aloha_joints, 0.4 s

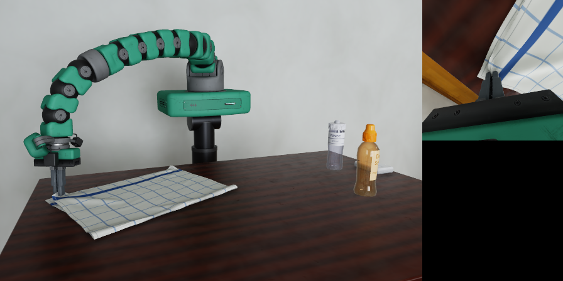R joints 32 30 16 6 5 20 -43, 478 -583 27, 11 -5 -99, 38 93 0, 3. Torso joints 371. Camera 1467 -467 347, -93 32 -20, 33 95 -1
[0.550, 0.525, 0.271, 0.103, 0.087, 0.354, -0.743, 0.02, 0.371]

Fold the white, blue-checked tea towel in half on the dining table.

[0.562, 0.535, 0.267, 0.093, 0.104, 0.360, -0.753, 0.04, 0.371]
